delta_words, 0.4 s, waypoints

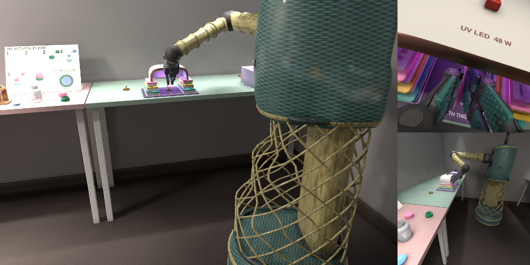R -172 349 1763, -17 71 69, 97 0 24, 11. Base. Camera 1233, 0 36 93, 100 1 0

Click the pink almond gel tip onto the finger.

R left 2 up 2 away 7 tipaway 4 tipleft 1 close 11 B500500500
